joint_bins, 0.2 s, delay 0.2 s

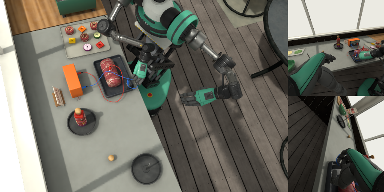R joints 61 -3 -82 107 16 -98 41, 351 177 66, 25 -23 -94, 71 70 2, 13, tips 17 27 107, 17 67 108, 6 43 74, -10 40 66, -22 39 60. L joints -32 70 79 89 121 -105 -8, 298 500 306, -13 -53 -83, -95 30 -4, 96, tips 15 12 123, 21 -106 124, 4 -106 125, -13 -107 122, -28 -104 102. Torso joints 266. Base. Camera 947 648 1422, -37 -24 -90, -71 70 10

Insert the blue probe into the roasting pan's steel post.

139 139 113 140 114 144 110 34 128 128 128 128 128 128 128 128 128 128 128 128 128 128 128 128 128 128 128 128 128 128 255 128 128 128 128 128 128 128 128 128 128 128 128 128 128 128 128 128 128 128
